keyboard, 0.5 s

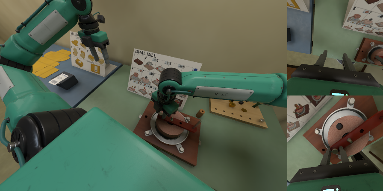R 85 419 235, 0 100 0, 60 0 -80, 30. L -206 247 438, 0 100 0, 91 0 -40, 53. Base. Camera 547, 0 76 64, 100 0 0

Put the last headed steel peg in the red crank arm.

R> d4 r24 s1
